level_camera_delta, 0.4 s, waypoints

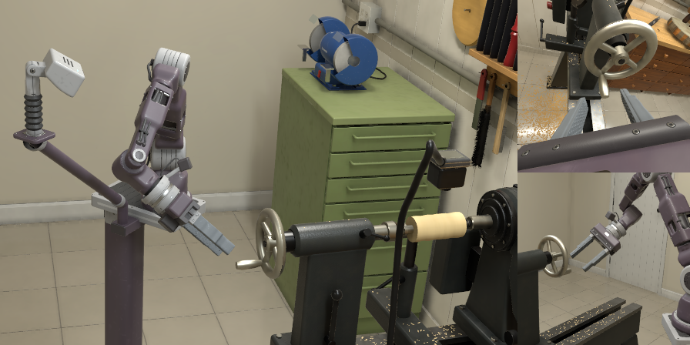R -18 838 1574, 78 62 -10, 28 -50 -82, 60. Camera 1915, 3 39 92, 100 -7 0

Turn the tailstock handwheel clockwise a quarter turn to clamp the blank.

R506503500499500500497
